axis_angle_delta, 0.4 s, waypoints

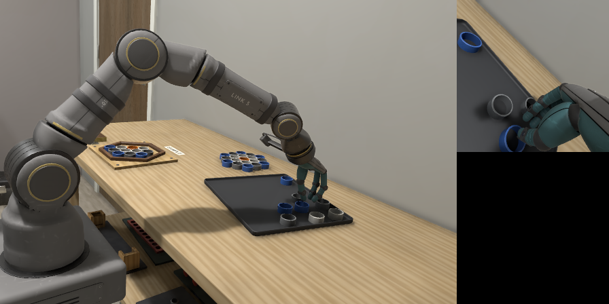R 605 -139 38, 0 0 -100, 98 -18 0, 11, tips 13 28 104, 18 51 106, 3 51 106. Base. Camera -71 -665 374, 60 75 -28, 79 -60 10

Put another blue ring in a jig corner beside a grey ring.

position: 0.0 -0.1 -1.5; rotation: 0.12 -0.18 0.98 0.2; gripper: 0.1; thumb: 0.0 0.5 0.1; index: 0.0 -0.6 0.0; middle: 0.0 -0.6 0.0
base: 0.0 0.0 0.0
